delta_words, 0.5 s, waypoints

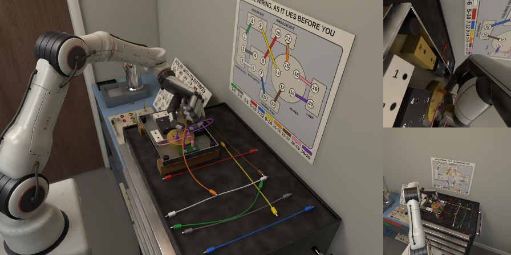R -19 655 844, -8 60 -80, 100 0 -10, 0, tips 22 56 153, 26 78 155, 9 64 89, -15 61 79, -31 59 72. Base. Camera 740, 0 60 80, 100 0 0

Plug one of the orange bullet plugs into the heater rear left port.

R down 1 near 1 tipaway 0 open 7t503491501i498508501m500500512r500496513l501497511 B500500500
